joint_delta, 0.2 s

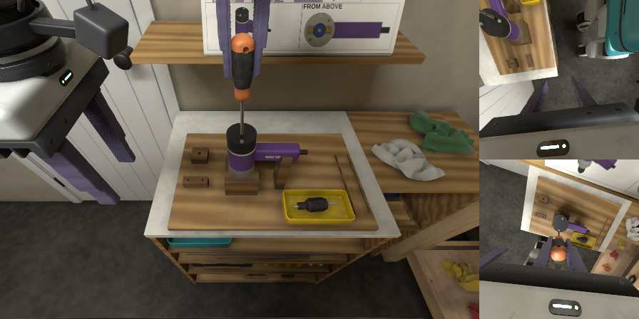R joints 114 6 -85 68 110 -106 -123, 468 -3 384, 0 0 -100, 14 -99 0, 32. L joints 109 49 -80 127 114 -101 -9, 319 176 305, 0 0 -100, -100 0 0, 60. Torso joints 401. Base. Head 0 52. Camera 145 0 563, 62 0 -79, 0 -100 0

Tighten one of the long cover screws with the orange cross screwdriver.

R494497507501493498339468 L498501499502498502501500 T502 B500500500 E500499
